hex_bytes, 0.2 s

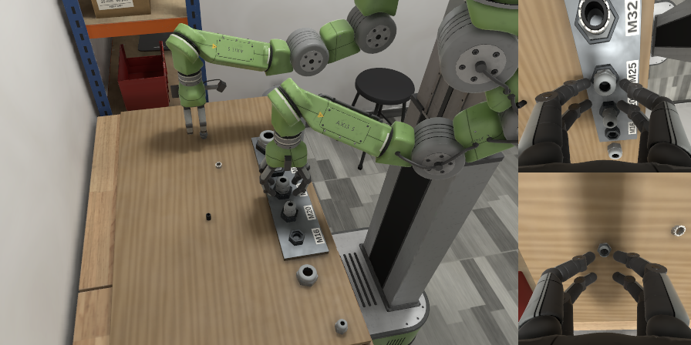R -170 771 922, 0 100 0, 18 0 -98, 25, tips 18 -21 147, 18 20 147, -18 20 147, -18 -20 147. L 68 764 688, 0 100 0, 100 0 3, 41, tips 19 29 147, 18 -28 146, -18 -28 146, -18 28 146. Base. Camera 832, 1 72 69, 100 -1 0

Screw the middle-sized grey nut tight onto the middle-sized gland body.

800800800800800800CDA80080080080080080080080080080080080081685E81C8048042C2AD3800800800800800800800800800800800800800800800
